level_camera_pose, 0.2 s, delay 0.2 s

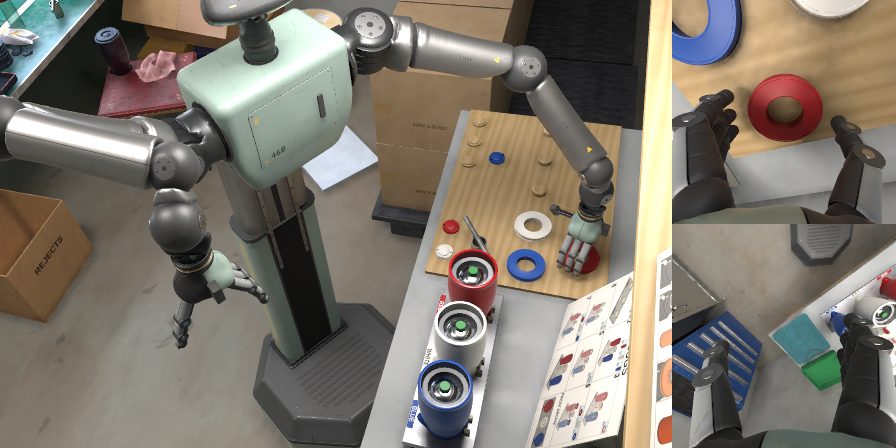R -311 932 608, -1 100 1, 78 0 62, 126, tips 0 -75 145, 23 74 147, 0 74 147, -23 74 147. L 455 1470 1075, -1 100 0, 63 0 78, 112, tips 0 66 145, 23 -64 147, 0 -64 147, -23 -64 146. Base. Camera 2300, -10 76 64, 99 12 0
R422733402499600501578500562126t500500500i500500500m500500500r500500500 L614867519499600500563500578112t500500500i500500500m500500500r500500500 B500500500

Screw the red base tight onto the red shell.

L614871519500600500563500578112
